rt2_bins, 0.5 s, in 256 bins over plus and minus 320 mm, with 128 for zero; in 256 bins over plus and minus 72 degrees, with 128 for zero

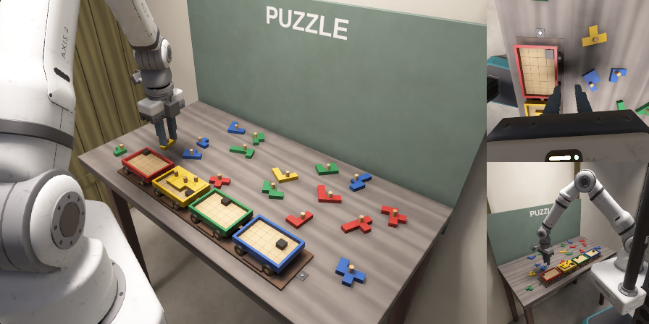R 381 399 88, 0 -1 -100, 93 37 0, 25. Base. Camera 115 -399 589, 43 69 -58, 84 -55 -3

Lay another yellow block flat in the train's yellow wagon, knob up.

0 138 162 112 128 129 139 197 128 128 128
